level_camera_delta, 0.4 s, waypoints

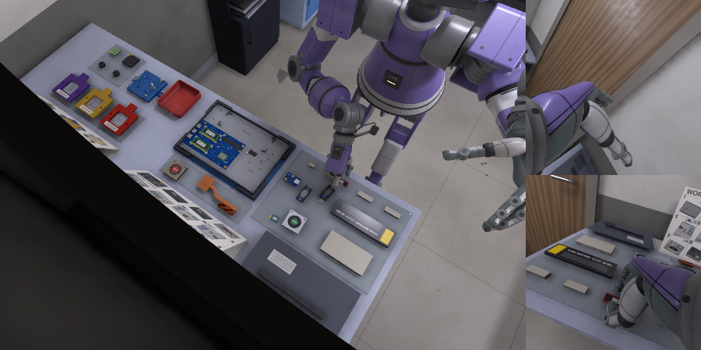R 230 1064 501, 27 94 -21, -58 -2 -82, 17, tips 17 24 106, 17 70 108, 6 43 74, -10 40 66. L 303 513 229, -91 24 -32, -34 -5 94, 96, tips 15 12 123, 21 -106 124, 4 -106 125, -13 -107 122. Base. Camera 1089, -3 90 44, 100 3 0

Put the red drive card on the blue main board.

R500518499500500500501t500499500i499500500m500500501r500500500 L500500500 B500500500
